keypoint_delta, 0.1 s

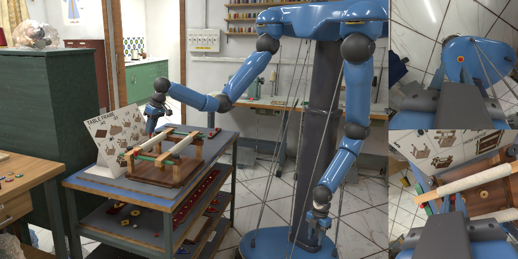R -207 425 1329, -30 95 10, 53 8 84, 15. L 541 869 1119, 0 100 0, -60 0 80, 38. Base. Camera 1436, 0 30 95, 100 0 0

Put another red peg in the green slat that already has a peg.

R507500442514504509497501487 L500500500 B500500500
